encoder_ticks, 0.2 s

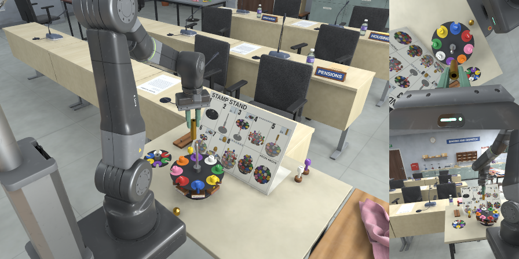R joints -23 13 107 0 60 143, 397 71 289, 1 1 -100, -87 50 0, 21. Torso joints 524. Base. Camera -223 -562 850, 59 59 -55, 70 -71 -2
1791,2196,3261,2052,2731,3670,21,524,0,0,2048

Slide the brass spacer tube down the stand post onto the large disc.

1829,2169,3278,2047,2744,3634,0,524,0,0,2048
